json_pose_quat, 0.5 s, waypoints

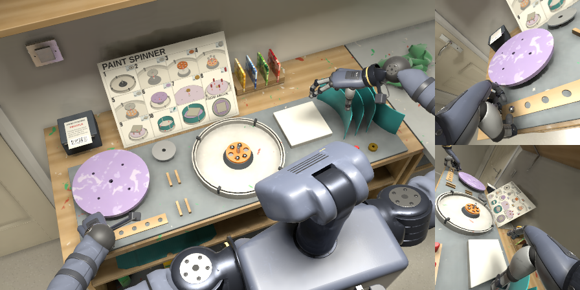R 541 -322 178, 15 20 -97, 57 78 25, 96, tips 15 -12 123, 24 105 124, 6 106 125, -10 40 66, -21 39 60. L 385 440 30, 0 1 -100, -96 -29 0, 17, tips 17 -24 106, 17 -70 108, 6 -43 74, -10 -40 66, -21 -39 59. Base. Camera -208 246 1199, 56 -15 -82, -30 -95 -3
{"right": {"position": [0.541, -0.322, 0.178], "rotation": [0.040, 0.308, 0.943, 0.118], "gripper": 0.096, "thumb": [0.015, -0.012, 0.123], "index": [0.024, 0.105, 0.124], "middle": [0.006, 0.106, 0.125], "ring": [-0.010, 0.040, 0.066], "little": [-0.021, 0.039, 0.060]}, "left": {"position": [0.385, 0.440, 0.030], "rotation": [0.002, -0.804, 0.595, 0.003], "gripper": 0.017, "thumb": [0.017, -0.024, 0.106], "index": [0.017, -0.070, 0.108], "middle": [0.006, -0.043, 0.074], "ring": [-0.010, -0.040, 0.066], "little": [-0.021, -0.039, 0.059]}, "base": [0.000, 0.000, 0.000]}

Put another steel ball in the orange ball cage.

{"right": {"index": [0.024, 0.106, 0.124], "middle": [0.005, 0.106, 0.125], "ring": [-0.010, 0.041, 0.066]}, "left": {"position": [0.385, 0.440, 0.013], "rotation": [0.001, -0.804, 0.595, 0.004], "gripper": 0.007, "thumb": [0.018, -0.029, 0.106], "index": [0.018, -0.060, 0.108], "middle": [0.006, -0.044, 0.074], "ring": [-0.010, -0.040, 0.065], "little": [-0.022, -0.039, 0.060]}}
